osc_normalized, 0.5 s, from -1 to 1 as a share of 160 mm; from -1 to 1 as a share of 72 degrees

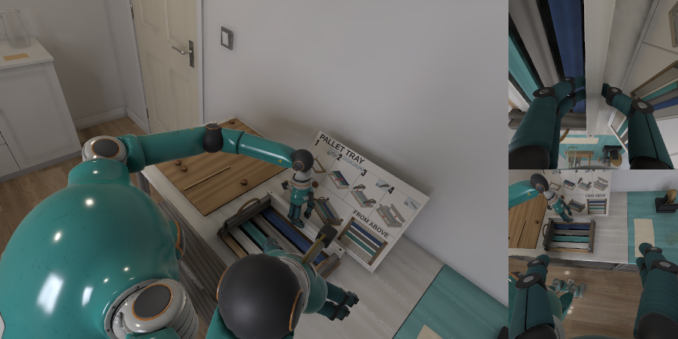R 283 -323 1258, 63 25 -73, 31 -95 -6, 126, tips 0 -75 146, 12 74 147, -12 74 147. L 597 -30 889, 6 -26 -96, 98 19 2, 14, tips 0 16 145, 12 -15 146, -12 -15 147. Base. Camera 45 -475 1683, 44 61 -66, 85 -51 10

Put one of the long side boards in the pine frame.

[0.000, 0.000, 0.000, 0.000, 0.000, 0.000, -1.00, 0.000, 0.000, 0.000, 0.000, 0.000, 0.000, 0.000, 0.000, 0.000, 0.001, -0.001, -0.085, 0.000, 0.000, 0.000, 1.00, 0.000, 0.000, 0.000, 0.000, 0.001, 0.009, 0.000, 0.000, 0.000, 0.000, 0.000, 0.000]
